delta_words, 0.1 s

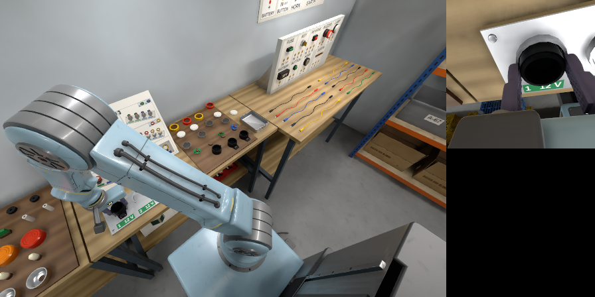R -403 630 230, 0 100 -1, 75 0 66, 46. Base. Camera 1467, 0 77 64, 100 0 0

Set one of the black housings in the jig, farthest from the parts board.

R right 0 open 10 B500500500
